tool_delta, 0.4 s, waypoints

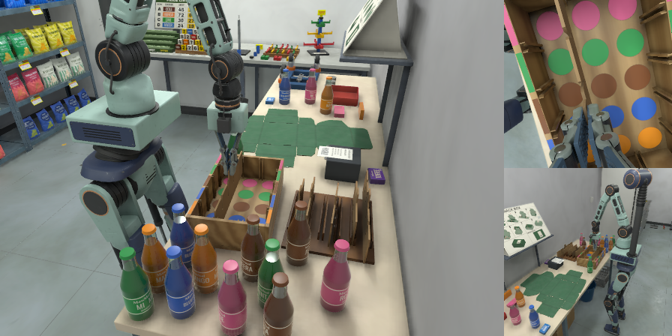R -63 509 849, -1 100 0, 98 0 -18, 3. Base. Camera 655, 0 52 86, 100 0 0

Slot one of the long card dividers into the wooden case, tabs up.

R500500523500500500497
